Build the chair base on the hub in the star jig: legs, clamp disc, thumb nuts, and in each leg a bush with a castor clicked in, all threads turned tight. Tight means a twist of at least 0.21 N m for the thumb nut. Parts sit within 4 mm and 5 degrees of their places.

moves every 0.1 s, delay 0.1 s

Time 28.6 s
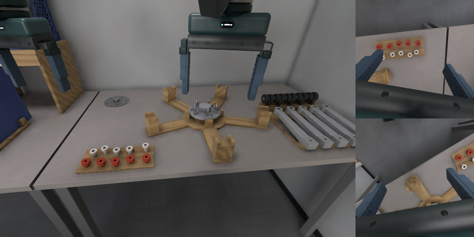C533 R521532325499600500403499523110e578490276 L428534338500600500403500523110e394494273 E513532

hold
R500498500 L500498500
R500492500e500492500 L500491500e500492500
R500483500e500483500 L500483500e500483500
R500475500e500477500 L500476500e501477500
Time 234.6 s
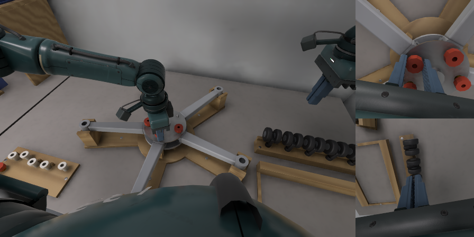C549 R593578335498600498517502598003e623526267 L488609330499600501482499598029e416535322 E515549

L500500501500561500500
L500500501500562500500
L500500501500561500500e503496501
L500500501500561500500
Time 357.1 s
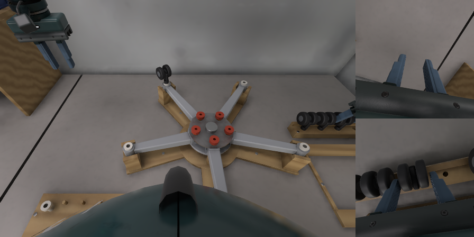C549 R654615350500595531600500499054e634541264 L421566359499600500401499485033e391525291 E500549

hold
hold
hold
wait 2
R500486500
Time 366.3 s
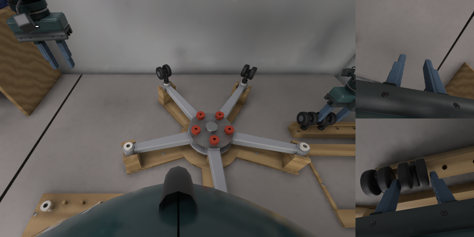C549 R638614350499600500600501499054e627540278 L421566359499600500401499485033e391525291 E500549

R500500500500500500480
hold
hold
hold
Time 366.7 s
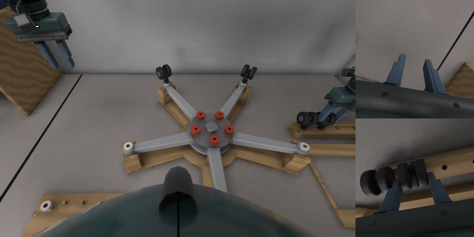C549 R638614350499600500600501499045e627540278 L421566359499600500401499485033e391525291 E500549

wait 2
R500486500
R500469500
R500452500
R498443500
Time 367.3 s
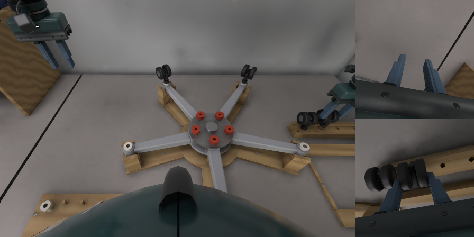C549 R638608350499600500600501499045e628538277 L421566359499600500401499485033e391525291 E500549

R490441498499497500500
R478449496499493499500
R460468492500487499500
R446487489500483500500
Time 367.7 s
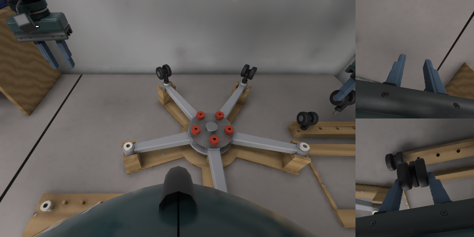C549 R633586349499600500600501504045e629532274 L421566359499600500401499485033e391525291 E500549

R440498488500481501500e502496495
R438500488500481501500
R438500488500481501500
R437500487499480501500
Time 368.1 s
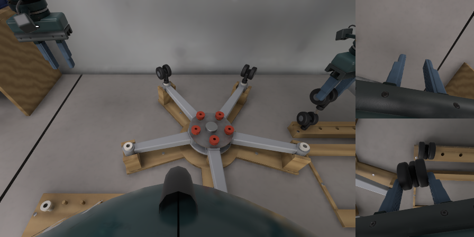C549 R610582345500600500596500529045e630530272 L421566359499600500401499485033e391525291 E500549

R437501488499480501500
R438501488500481500500
R439500488500481501500e487493520
R439500488500481501500
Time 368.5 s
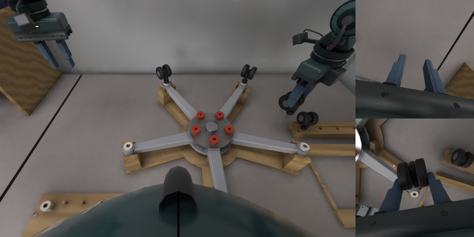C549 R584582339500600500584500554045e627529278 L421566359499600500401499485033e391525291 E500549

R440500488500481501500
R438500488500480500500
R438500488500480500500
R438500488500481501500e467493531
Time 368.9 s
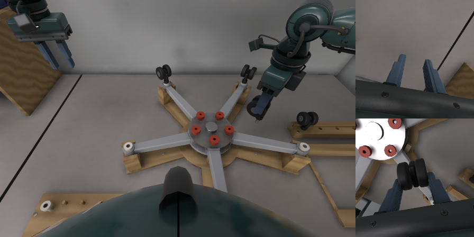C549 R559582334500600500566500575045e618527289 L421566359499600500401499485033e391525291 E500549

R440500488500481501500e463492530
R440499488500481500500
R438499488500480501500
R438500488500481501500
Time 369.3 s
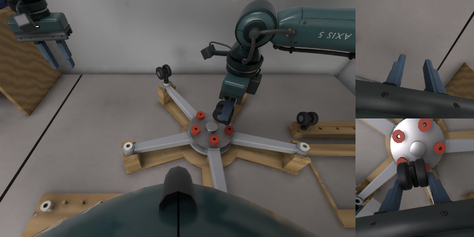C549 R533582329500600500542500591045e603524301 L421566359499600500401499485033e391525291 E500549

R439500488500481501500
R440500488500481500500
R440500488500480500500
R438500488500480501500
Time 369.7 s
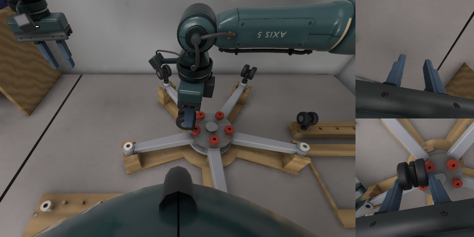C549 R508582324500600499516501599045e582524311 L421566359499600500401499485033e391525291 E500549

R439499489500481501500e443499506
R439499489500481501500e442498501
R441499489501482501500e443501497
R447501489501483501500e448503494
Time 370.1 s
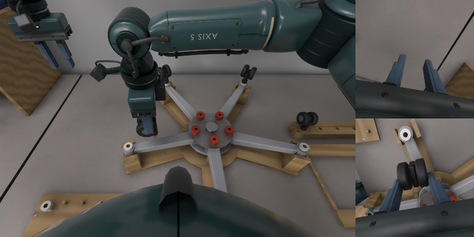C549 R482582319500600499487501599045e557524314 L421566359499600500401499485033e391525291 E500549

R463506493500488501500e463507495
R481511497500494500500e481508497
R494509500e494505499
hold
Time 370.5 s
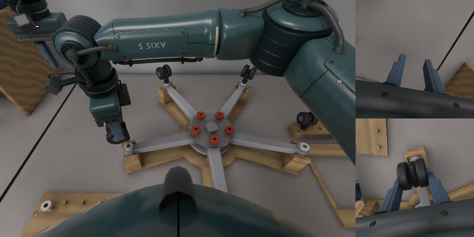C549 R466585316500600499470501595045e541526312 L421566359499600500401499485033e391525291 E500549

hold
hold
hold
R500503500499500500500
R500507500
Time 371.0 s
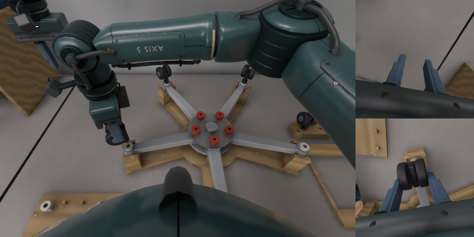C549 R465586316500600499470501595045e541527312 L421566359499600500401499485033e391525291 E500549

R500509500
R500510500
R500515499
R500520499
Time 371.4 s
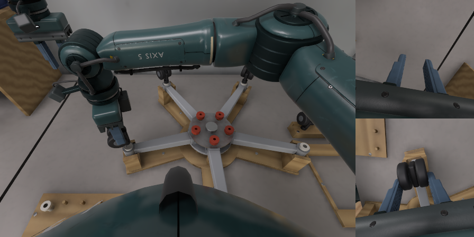C549 R465590316500600498470501595045e541528312 L421566359499600500401499485033e391525291 E500549

R500522500
R501521500
R501521499
hold
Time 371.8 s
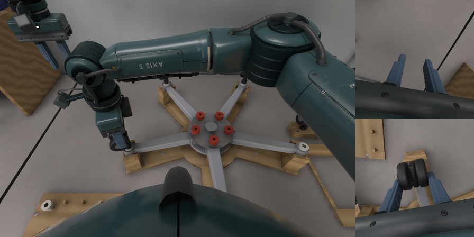C549 R465594317499600499470500595045e540531313 L421566359499600500401499485033e391525292 E500549

R501521499
hold
R501519499
R501510500499500500500
R500501500500500500500
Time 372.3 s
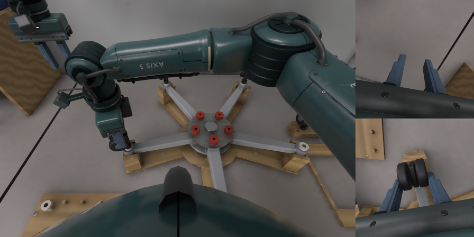C549 R465593316499600500470500595045e540531313 L421566359499600500401499485033e391525292 E500549

R500498500
hold
hold
hold
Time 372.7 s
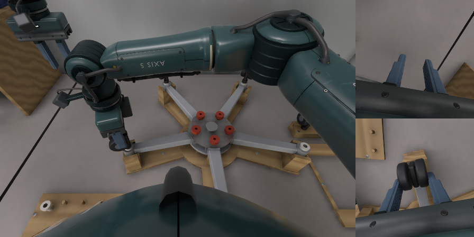C549 R465593316499600499470500595045e541530312 L421566359499600500401499485033e391525291 E500549

R499499500
R500500500500500500510
R500500500500500500509
hold
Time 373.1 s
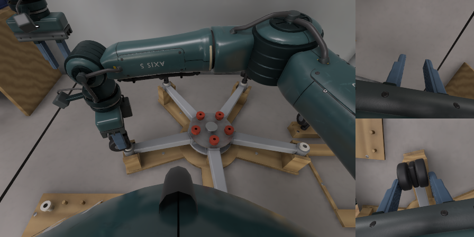C549 R465593316499600499470500595053e541531313 L421566359499600500401499485033e391525291 E500549

hold
R500498500
R500487500
R503476500500501500500
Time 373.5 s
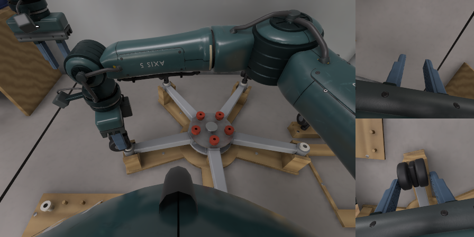C549 R465592316499600499470500595054e541530313 L421566359499600500401499485033e391525291 E500549

R521474505500507500500
R541481509500514500500
R556490513500519500500
R562497513500521500500
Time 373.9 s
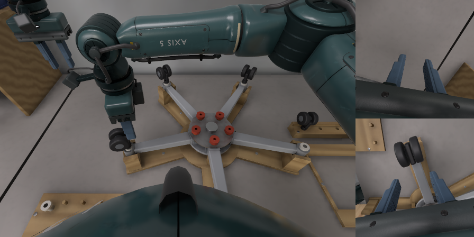C549 R476583318499600500483500598054e549525314 L421566359499600500401499485033e391525291 E500549

R563500514500522499500
R563501514499522499500
R563501514499522499500
R563501513499522500500
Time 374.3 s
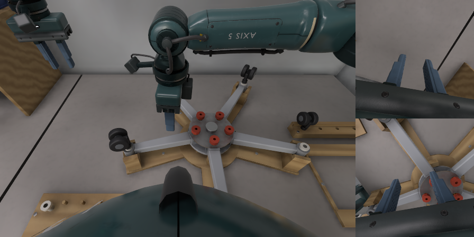C549 R502583324499600500514500599054e574524313 L421566359499600500401499485033e391525291 E500549

R563501513500522500500
R562501513500521499500e551498476
R563501514500522499500
R562501514499521499500
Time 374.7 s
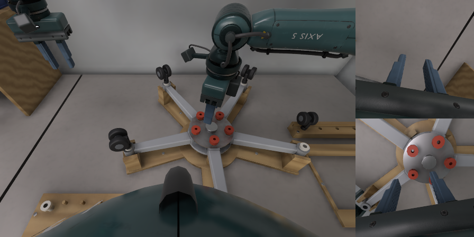C549 R528583330499600500544500590054e597524305 L421566359499600500401499485033e391525291 E500549

R562501514499521499500
R563500514500522499500
R562500513500522500500
R562501513500522500500
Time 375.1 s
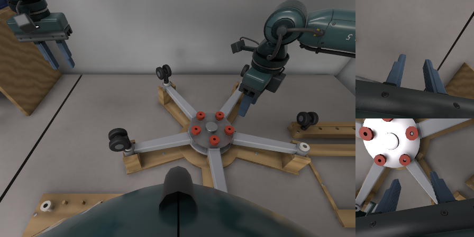C549 R555583335499600500570501572054e614526293 L421566359499600500401499485033e391525291 E500549

R563501514500522499500
R563501514500522499500e517502477
R562501514500521499500e514500479
R562500514500521500500
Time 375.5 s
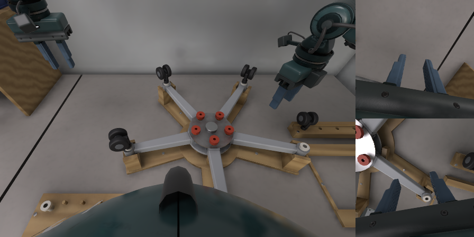C549 R581584341499600500589501546054e624528281 L421566359499600500401499485033e391525291 E500549

R563500514500521500500
R562502514500521499500
R560511514500521499500
R554522512500519499500
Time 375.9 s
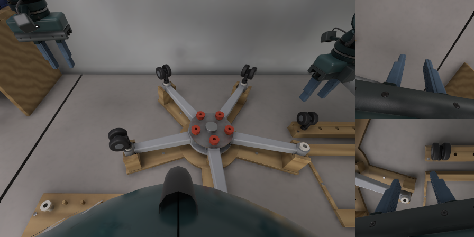C549 R607584347499600500598501517054e628530275 L421566359499600500401499485033e391525291 E500549

R540536508500514499500
R524545506500508499500
R510542503
R502530501501501500500
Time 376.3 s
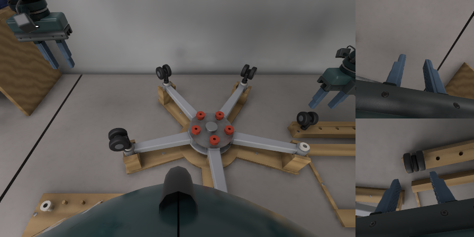C549 R622600350499600499600501499054e628534276 L421566359499600500401499485033e391525291 E500549

R500514500
hold
hold
R499509500499500500500e499500503
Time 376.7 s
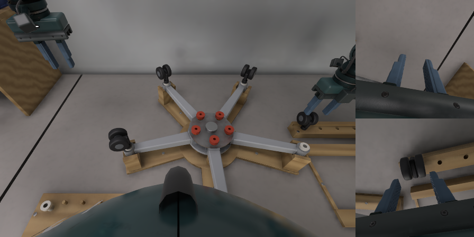C549 R622605350499600500600501499054e628537276 L421566359499600500401499485033e391525291 E500549

R499518500e498502505
R499522500
R499519500
R500511500
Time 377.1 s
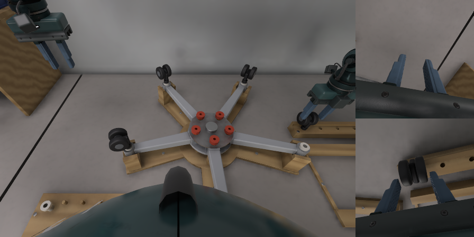C549 R622612350499600499600501499054e627538278 L421566359499600500401499485033e391525291 E500549

R500505500
hold
hold
R500500500500500500480
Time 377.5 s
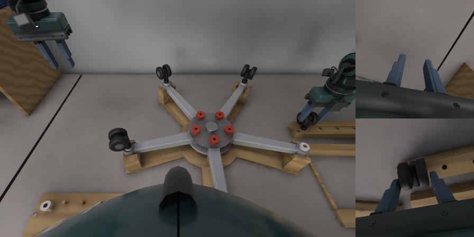C549 R622614350499600499600501499054e627539278 L421566359499600500401499485033e391525291 E500549

hold
hold
hold
hold
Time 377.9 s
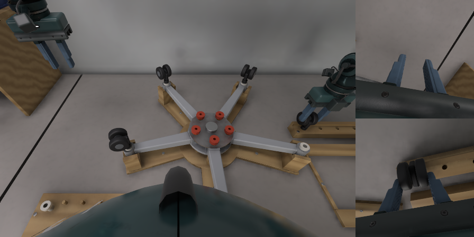C549 R622614350499600499600501499045e627539278 L421566359499600500401499485033e391525291 E500549

hold
R500485500
R500467500
R500450500
R499441499500503499500
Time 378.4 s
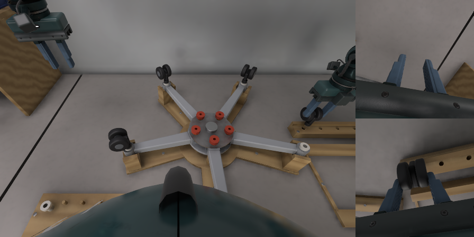C549 R622605350499600499600501499045e628537277 L421566359499600500401499485033e391525291 E500549

R494442491500515499500
R487453482500529500500
R481472473500542500500e510493478
R477488468499551500500e510496476
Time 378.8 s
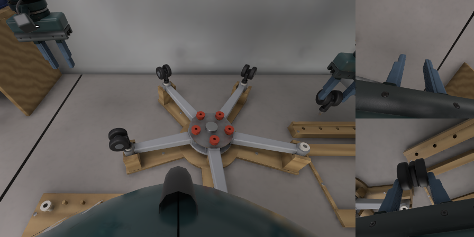C549 R618584345500600500596500472045e630531272 L421566359499600500401499485033e391525291 E500549

R474498465499555501500
R474501464500556501500
R474501464500556501500
R474501465499556501500
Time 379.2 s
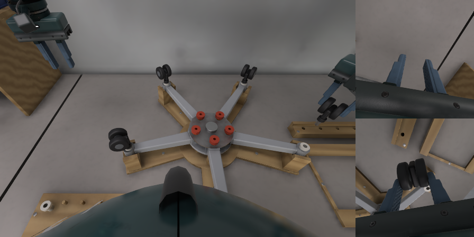C549 R608582331499600500548501412045e634531262 L421566359499600500401499485033e391525291 E500549

R476500467499553501500
R478502470499548500500
R485507478499534500500
R491511488499520501500
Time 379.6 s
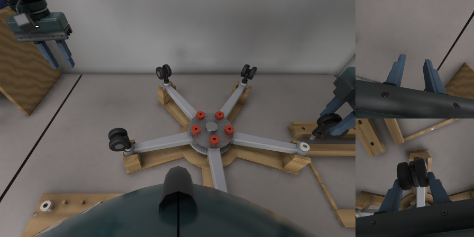C549 R599583318499600500480500402045e637534254 L421566359499600500401499485033e391525292 E500549

R496509495500509501500
hold
R500501500500500500500
hold
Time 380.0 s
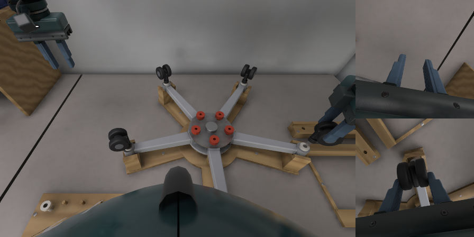C549 R597585316499600500468500405045e637535252 L421566359499600500401499485033e391525291 E500549

hold
R499502500501500499500
R499505500502500498500
R499506500502500498500
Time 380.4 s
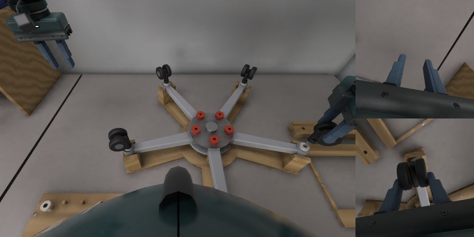C549 R597586316500600501468501405045e637535252 L421566359499600500401499485033e391525291 E500549

R500504500
R500504500
R500505500
R500504500
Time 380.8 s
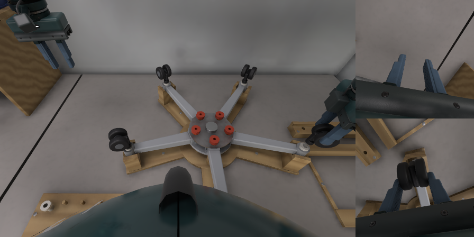C549 R597588316501600502468502405045e637535251 L421566359499600500401499485033e391525291 E500549

hold
hold
hold
R501508500
R500516500
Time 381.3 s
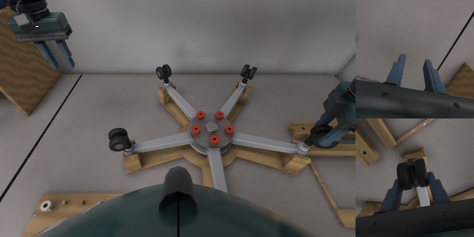C549 R597589316501600502468502405045e637535251 L421566359499600500401499485033e391525291 E500549

R500520500
R500518500
R500518499
hold
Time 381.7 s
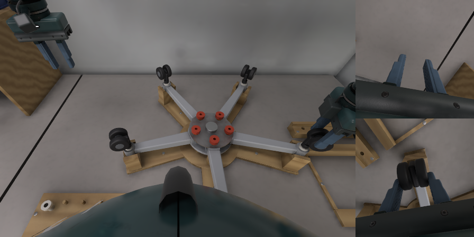C549 R597593317501600503468503405045e637536252 L421566359499600500401499485033e392525292 E500549

hold
hold
R500508500
R500500500
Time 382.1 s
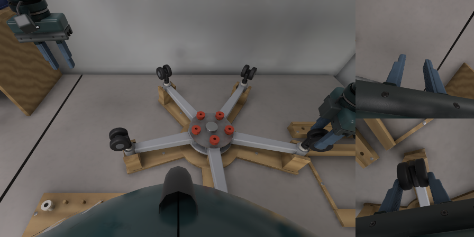C549 R597593317501600503468503405045e638536252 L421566359499600500401499485033e392525292 E500549

R500499500500500500500
hold
R500498500
hold
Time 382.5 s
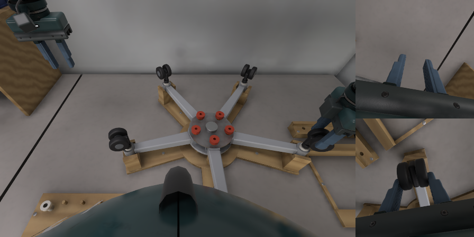C549 R597593316501600502468502405045e637536251 L421566359499600500401499485033e391525291 E500549

hold
R500499500
R500500500500500500510
R500500500500500500509
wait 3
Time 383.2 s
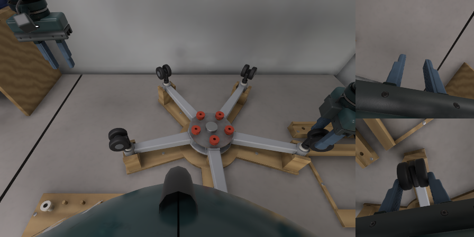C549 R597593316501600502468502405046e637536251 L421566359499600500401499485033e391525291 E500549

hold
R500498500
R500487500
R500476500
